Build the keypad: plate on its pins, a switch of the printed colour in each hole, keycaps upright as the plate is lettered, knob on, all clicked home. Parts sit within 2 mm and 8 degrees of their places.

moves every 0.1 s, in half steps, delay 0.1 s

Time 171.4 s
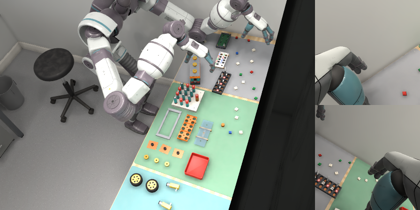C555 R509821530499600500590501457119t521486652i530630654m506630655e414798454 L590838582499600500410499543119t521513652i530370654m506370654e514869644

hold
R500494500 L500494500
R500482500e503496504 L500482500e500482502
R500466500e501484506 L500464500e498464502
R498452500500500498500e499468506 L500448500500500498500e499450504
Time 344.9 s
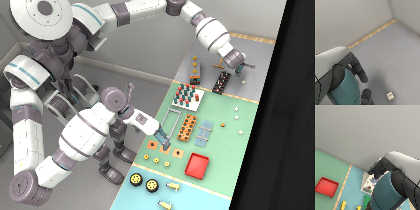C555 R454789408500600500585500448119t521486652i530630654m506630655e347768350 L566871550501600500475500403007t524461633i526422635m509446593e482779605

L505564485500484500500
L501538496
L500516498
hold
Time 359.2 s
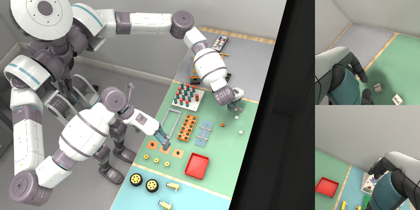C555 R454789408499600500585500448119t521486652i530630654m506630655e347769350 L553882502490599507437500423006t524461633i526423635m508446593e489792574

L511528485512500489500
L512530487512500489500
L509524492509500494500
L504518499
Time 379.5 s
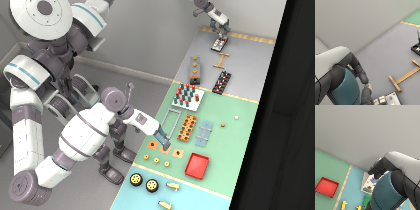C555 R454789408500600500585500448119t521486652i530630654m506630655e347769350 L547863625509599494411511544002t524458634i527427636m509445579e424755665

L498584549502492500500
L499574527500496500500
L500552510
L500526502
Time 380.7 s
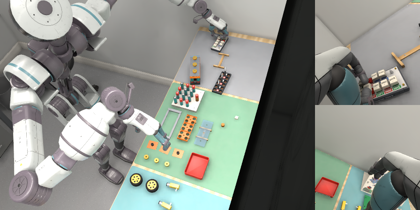C555 R454789408499600500585500448119t521486652i530630654m506630655e347769350 L547881635510599496408510537002t524458634i527427636m509445579e428761663

L500514502
L500512502
hold
hold
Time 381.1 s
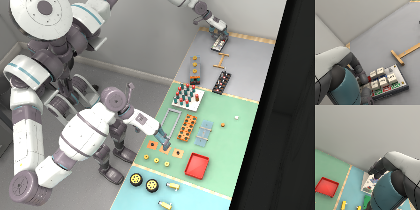C555 R454789408500600500585500448119t521486652i530630654m506630655e347769350 L547883635510599496408511537002t524458633i527427636m509445579e430763662

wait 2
Lt501495498i501505498
L500500500t500498499i500502499
Lt500501500i500499500
L500498500
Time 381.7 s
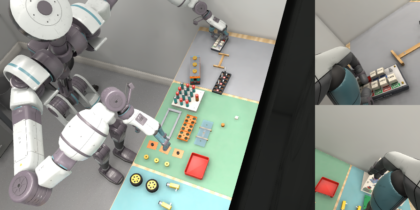C555 R454789408499600500585500448119t521486652i530630654m506630655e347769350 L547883635510599496408510537002t524458633i527427636m509445579e430762662

L498492498t500502500i500498500
L498488498500500502500i500498500m500501503
L498490500t500501500m500500507
L500494500501500504500t500497500i500502500m500501513
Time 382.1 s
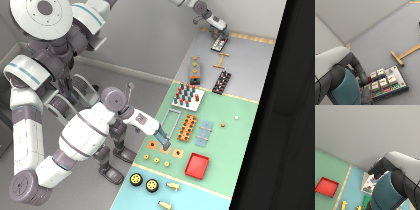C555 R454789408499600500585500448119t521486652i530630654m506630655e347769350 L547882635509600497407510537005t524460633i527424636m509445581e429762662

Lt500494500i500505500
L502502500i500505500
L500504500500500502500t500496500i501505500
L500502500t500497500i501505500
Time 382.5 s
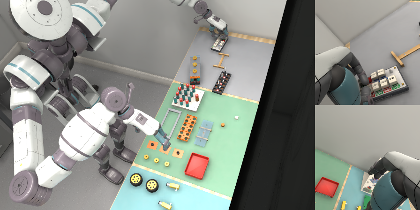C555 R454789408499600500585500448119t521486652i530630654m506630655e347769350 L547882635507600497407508537000t524455633i527429636m509446592e430761662

L500502500t500497500i501505500
L500504500t500496500i500504500
L500508500t500496500
L500514500t501498498i501503498
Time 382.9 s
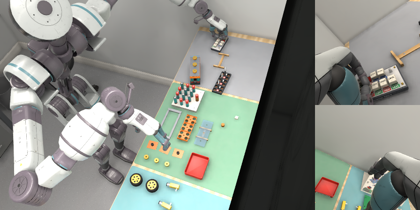C555 R454789408500600500585500448119t521486652i530630654m506630655e347769350 L547882635507600497407507537000t524451634i528434636m509446593e430761662

L500522500500500502500t501495497i501506497m500501496
L500532500t502488493i502513493
L500530500t504480489i504519488m500500496
Lt504477487i504521486m500500496
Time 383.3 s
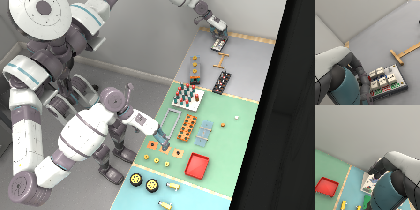C555 R453789408500600500585500448119t521486652i530630654m506630655e347768350 L547884635507600497407508536000t524451631i530437633m509447589e431762661

Lm500500496
Li504520488m500500496
L500524502m500500496
L502510502m500500496
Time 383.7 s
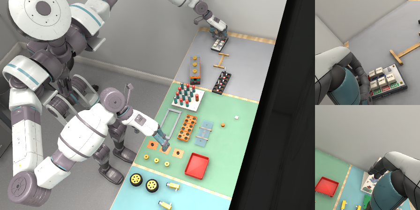C555 R453790408500600500585500448119t521486652i530630654m506630655e347769350 L547884634507600497407507536000t523450631i529437633m509446584e432762661

L502494502i504519488
L502476500t504485492i503512492m500500501
L501454496t502499498i500497498m500500507
L499428486t501510501i498487501m500499511
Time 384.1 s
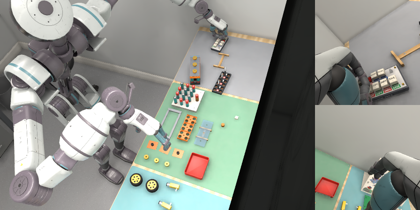C555 R455790409499600500585500448119t521486652i530630654m506630655e347769350 L547881635506600497407506537000t523450632i528437634m509447582e430761662

L500412469t501511502i498486502
L505412444e479468508
L506424421500500502500t500504501e492474502
L509444404e504488497
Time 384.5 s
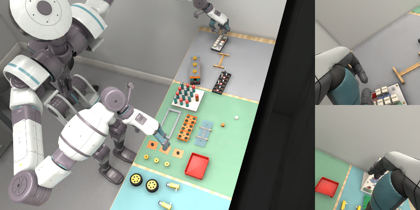C555 R454789408500600500585500448119t521486652i530630654m506630655e347768350 L547866629506600497407507536004t524459633i526423635m509446592e425754664

L509460394500498502500
L509474386500498502500
L507486384
L509494384
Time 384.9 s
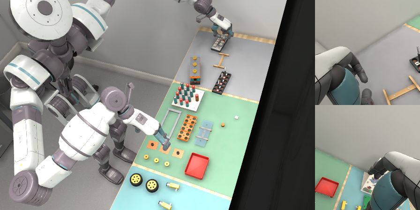C555 R454789408499600500585500448119t521486652i530630654m506630655e347769350 L549856605505600498407505535006t524461634i526422635m509446592e428753663

L509498384500500502500
L509502384
L509502384
L507502384500500502500
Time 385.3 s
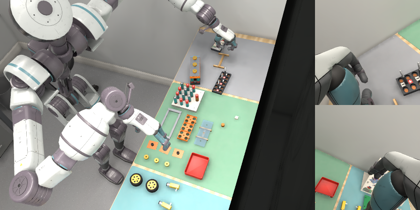C555 R454789408499600500585500448119t521486652i530630654m506630655e347769350 L551855581504600498406504535006t524461634i526422635m509446592e437759658

L507500384
L509500384
L509500384500498500500
L509502384500498502500e562534443
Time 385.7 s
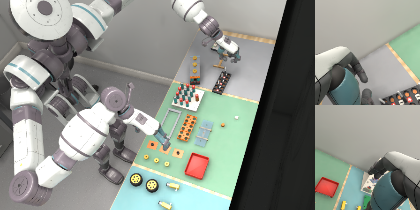C555 R454789408499600500585500448119t521486652i530630654m506630655e347769350 L552855557503600498406503535006t524461634i526422635m509446592e449766650

L509502384
L509500384
L505504385502500502500
L507506384
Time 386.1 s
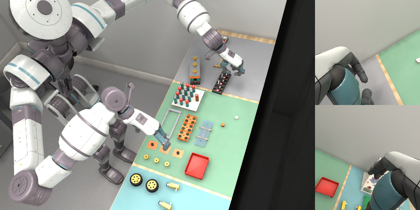C555 R454789408499600500585500448119t521486652i530630654m506630655e347768350 L554855535502600498406502534006t524461634i526422635m509446592e461774637

L509510384e557534419
L507524386500500500500e554534416
L509534392e548536415
L508552400500498502500e540542414
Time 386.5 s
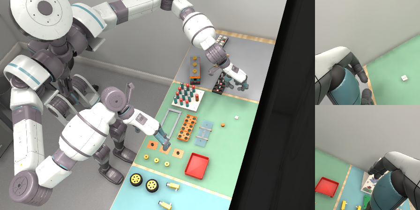C555 R454790408499600500585500448119t521486652i530630654m506630655e347769350 L556859509500600499406501534006t524461634i526422635m509446592e473781621

L507568413e532544418
L505586434
L503592456
L502576479
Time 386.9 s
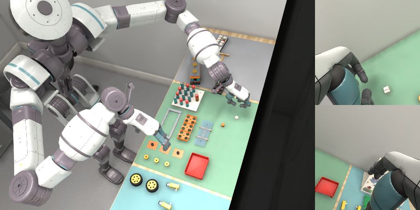C555 R454790408499600500585500448119t521486652i530630654m506630655e347769350 L557871493499600500406499533006t524461634i526422635m509446592e480790604

L499554494
L500526502
L498510502
hold
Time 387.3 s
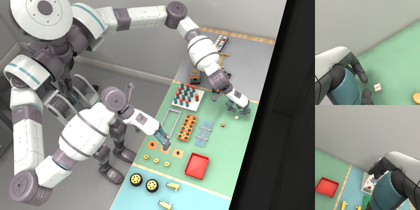C555 R454789409499600500585500448119t521486652i530630654m506630655e347768350 L557883490500600500406500533006t524461634i526422635m509446592e480796599

hold
L496510493499500496500
L493516485498500490500
L490526480497500486500e496518493
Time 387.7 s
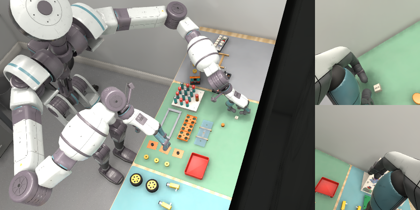C555 R454789408499600500585500448119t521486652i530630654m506630655e347768350 L556884489501600499406502533006t524461634i526422635m509446592e480797599

L492526479495500485500e496520493
L495526485
L499522494499500496500
L502510500
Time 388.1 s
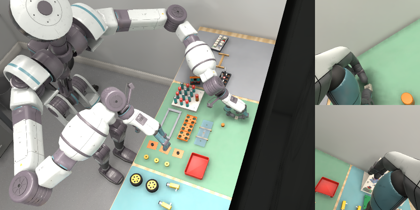C555 R454790408499600500585500448119t521486652i530630654m506630655e347769350 L556889486509600497406510533006t524461634i526422635m509446592e479801598

hold
hold
Lt500494500i500504500
Lt500493500i500505500
Li500505500
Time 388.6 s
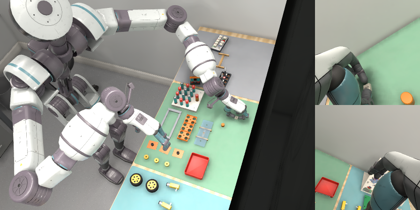C555 R454789408499600500585500448119t521486652i530630654m506630655e347769350 L556890486510599497406510533006t524461634i526422635m509446592e479801597

Lt500501499i500501499
Lt501498498i501503498
Lt501495497i501506497m500500496
Lt501493497i501507497
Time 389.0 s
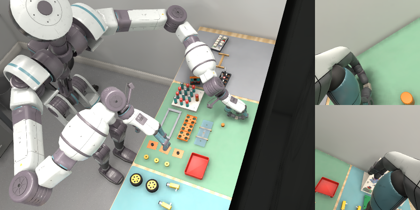C555 R454789408499600500585500448119t521486652i530630654m506630655e347769350 L556890486510599497406510533002t524457634i527425635m509446592e479801597

Lm500500496
Lm500500496
Lm500500496
Lt501492496m500500496
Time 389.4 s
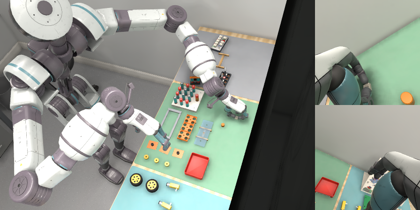C555 R454789408499600500585500448119t521486652i530630654m506630655e347769350 L556890486510599497406510533001t524457634i527426636m509445587e479801597

Lm500500496
hold
L500490500m500500496
L500472502
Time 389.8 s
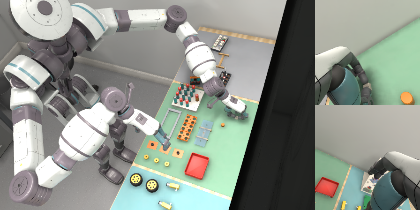C555 R454789408499600500585500448119t521486652i530630654m506630655e347769350 L556890486510599497406510533001t524457634i527426636m509445583e479801597

L501450514500496500500
L499430533500488500500m500499498
L497424556500474500500e494464542
L497430576500458500500e491466545
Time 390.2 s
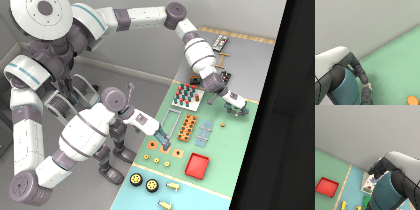C555 R454790408499600500585500448119t521486652i530630654m506630655e347769350 L556881489510599497405510529001t524457634i527426636m509445579e479798602

L498444590500446500500e490474539
L498458598502440500500e488482533
L498466600502436502500e491486524
L498474600502436502500e492490520
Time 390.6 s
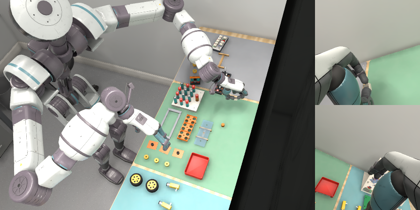C555 R454789409500600500585500448119t521486652i530630654m506630655e347769350 L555868506511599500401511495002t524457634i527426636m509444578e476792610

L498478602502436502500e493492518
L499482604502436502500e493494516
L499484604502436502500e495494513
L499482604502436500500e494494511
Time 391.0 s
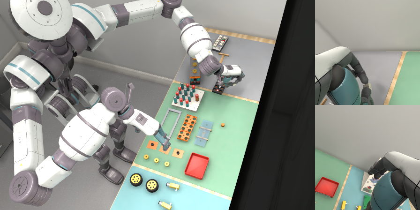C555 R454790408499600500585500448119t521486652i530630654m506630655e347769350 L555864525510599504410510457002t524457634i527426636m509444578e474790615

L499484604502434502500e494494511
L499482604502434502500e496494509
L499484604504436501500e496494509
L499484604504436501500
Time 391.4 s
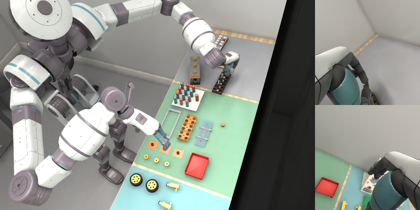C555 R454789408500600500585500448119t521486652i530630654m506630655e347768350 L554860549506600507443509419002t524457634i527426636m509444578e472788619

L501482606502436502500
L499484606500436502500
L499484606502436500500e495488513
L499484606502434500500e502464512
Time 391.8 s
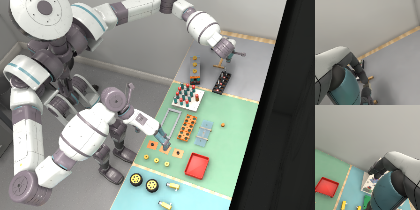C555 R454790408500600500585500448119t521486652i530630654m506630655e347769350 L554856571502600509483509402002t524457634i527426636m509444578e471787622

L499484606502434502500e506444509
L499484606500436502500e506440509
L499488606500436502500e502452508
L497500607500436502500e503468504
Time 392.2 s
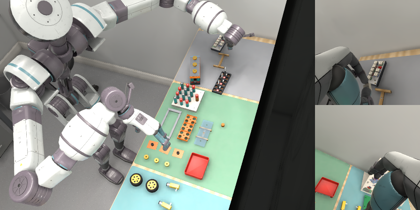C555 R454789408500600500585500448119t521486652i530630654m506630655e347768350 L553853592498600509529510405002t524457634i527426636m509444578e471778625

L499508604502436500500e502484500
L499522604502438500500e505502493
L499542596500440500500
L501564584500440500500
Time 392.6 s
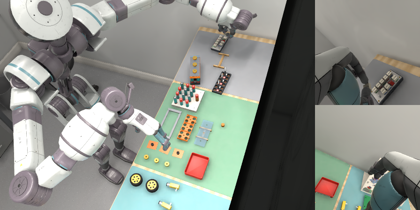C555 R454789408500600500585500448119t521486652i530630654m506630655e347769350 L552855614493599508568510427002t524457634i527426636m509444578e472774625

L501584563502448500500
L501592543502462500500
L501584524502478500500
L500566510
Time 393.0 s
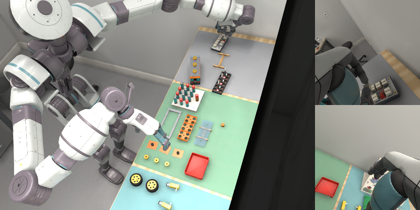C555 R454789409500600500585500448119t521486652i530630654m506630655e347769350 L552868627491599505588510454002t524457634i527426636m509444578e476783616

L500538502
L500516502
hold
L500500500500500500500
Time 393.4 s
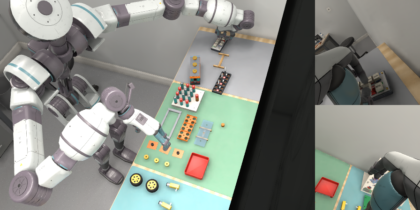C555 R454789408499600500585500448119t521486652i530630654m506630655e347768350 L552880629490599504591511460002t524457634i527426636m509444578e477789610

hold
hold
hold
L500506502500496500500
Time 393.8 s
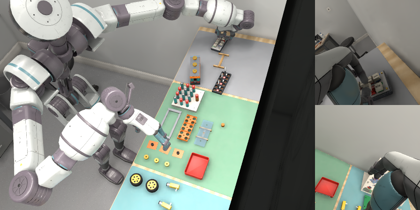C555 R454789408499600500585500448119t521486652i530630654m506630655e347769350 L552880629490599504591511461002t524457634i527426636m509444578e478789610

L501510504500492500500
L500514502500492500500
L502514502
L502514500
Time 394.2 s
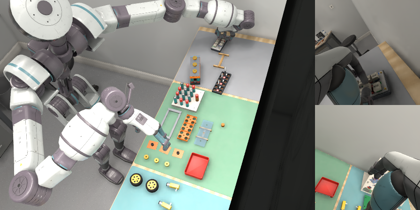C555 R454789408499600500585500448119t521486652i530630654m506630655e347769350 L552882630490599504593511465002t524457634i527426636m509444578e478791607

L500510500
L500506500
hold
hold
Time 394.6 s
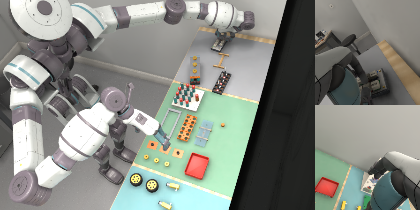C555 R454789408500600500585500448119t521486652i530630654m506630655e347768350 L552884630490599504593511465002t523457633i527425636m509444578e479793604

hold
L500502500t501497499i501504498
Lt500500501i500501500
L500500500t500501500i500499500
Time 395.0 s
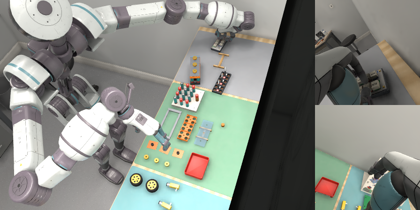C555 R454790408499600500585500448119t521486652i530630654m506630655e347769350 L552884630490599504593511465002t523457633i527425636m509444578e479793604

L500498500t500501500
L500492500500500498500t500502500i500498500
L500488500m500501506
L500490502500500498500m500502509
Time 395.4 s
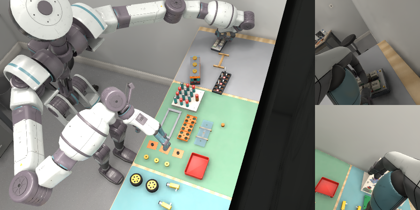C555 R454789408499600500585500448119t521486652i530630654m506630655e347769350 L552883630491600504593510465004t523458633i527424636m509444578e479792606

L500494500498500498500t501498500i500503500m499501514
L500498500t501494500i501506500
L500502500500500498500
L500504500500500498500i500506500
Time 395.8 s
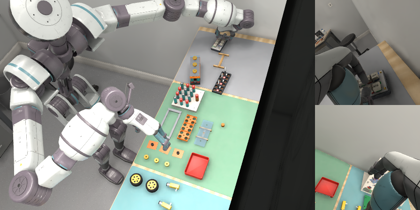C555 R454789408499600500585500448119t521486652i530630654m506630655e347768350 L552882630492600503593509464000t524455634i527427636m508446593e478791608

L498502500500500498500t500497500i500506500
L500502500500500498500t500497500i501506500
L500504500t500496499
L500510500t500498498i500503498m500500499
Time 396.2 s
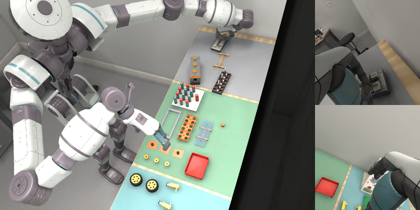C555 R454789408500600500585500448119t521486652i530630654m506630655e347768350 L552882630493600503593507464000t524452634i528434636m508446593e477790610

L500514500t501495497i501506496m500501496
L500520500t500498499i500503499
L500526500t502490495i502510495m500500496
L500526500t503482490i503517490m501500496
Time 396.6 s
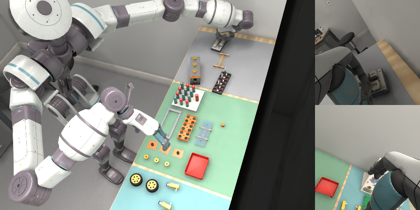C555 R454789408500600500585500448119t521486652i530630654m506630655e347768350 L552884630494600503593507465000t524451632i528436634m508447590e477791609

Lt504477486i505521486m501500496
Lm500500496
L500524500t504477487i504520487m500500496
L500522500m500500496
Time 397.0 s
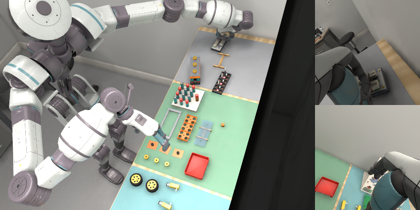C555 R454790408500600500585500448119t521486652i530630654m506630655e347769350 L552884630494600503593507465000t524450631i528437633m509446585e478792608

L500508500m500500496
L500494500t504478487e495484515
L500476500t503485491i503512492m500500501e495474524
L500456498t501500498i500497499m500500508e489468529
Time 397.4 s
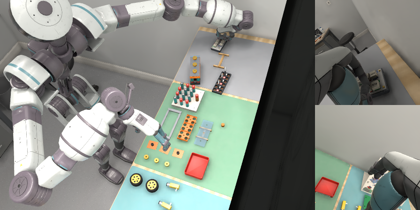C555 R454790408499600500585500448119t521486652i530630654m506630655e347769350 L553883630494600503593507464000t524450632i528437634m509446580e477791610

L495430487498504500500t500511500i498486501m500500511e486458540
L492416471498508500500t500512501i498486502
L490414449500516500500t500510502i498489502m500499505
L487426427500524500500
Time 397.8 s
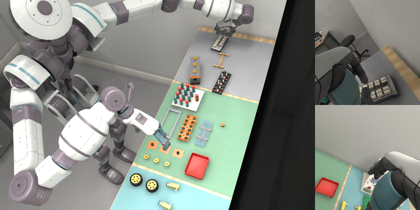C555 R454789408500600500585500448119t521486652i530630654m506630655e347768350 L552868626494600503592506461004t524460632i526424635m509446591e475782618

L487442407498530500500
L485458395498534500500e498476511
L484476389498534500500e505480497
L483484385498534500500e512486487
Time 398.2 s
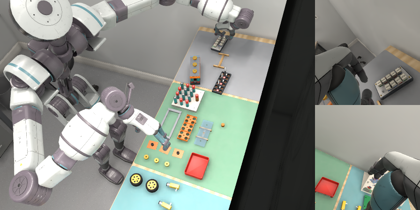C555 R454789409499600500585500448119t521486652i530630654m506630655e347769350 L549858610496600504583506444008t524462633i526421635m509446592e471776624

L483494385498534500500e516496478
L483498385498534500500e521500471
L483500387498534500500
L483502387498534500500
